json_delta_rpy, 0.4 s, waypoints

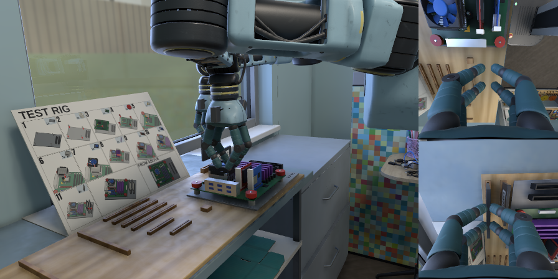R 598 -86 118, 0 0 -100, -100 0 0, 0, tips 18 -8 129, 19 9 130, -19 8 130, -19 -8 130. L 375 177 133, -2 2 -100, -100 -3 2, 8, tips 19 12 131, 19 -13 131, -19 -13 131, -19 13 131. Base. Camera -5 783 342, 56 -80 -22, -82 -56 -5

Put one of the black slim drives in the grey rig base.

{"right": {"position": {"x": -53.9, "y": -12.8, "z": 50.9}, "rotation": {"roll": -0.6, "pitch": 0.8, "yaw": -27.6}, "thumb": {"thumb_x": 0.0, "thumb_y": 21.9, "thumb_z": -12.8}, "index": {"index_x": 0.0, "index_y": -33.4, "index_z": -24.1}, "middle": {"middle_x": 0.0, "middle_y": -34.1, "middle_z": -24.5}, "ring": {"ring_x": 0.0, "ring_y": 32.8, "ring_z": -24.0}}, "left": {"position": {"x": -0.2, "y": 0.0, "z": 0.1}, "rotation": {"roll": 0.1, "pitch": 0.0, "yaw": 0.0}, "grip": 0.08, "thumb": {"thumb_x": 0.0, "thumb_y": -0.5, "thumb_z": -0.1}, "index": {"index_x": 0.0, "index_y": 0.7, "index_z": -0.1}, "middle": {"middle_x": 0.0, "middle_y": -0.1, "middle_z": 0.0}, "ring": {"ring_x": 0.0, "ring_y": -0.1, "ring_z": 0.0}}, "base": {"forward": 0.0, "left": 0.1, "turn_left": 0.0}}
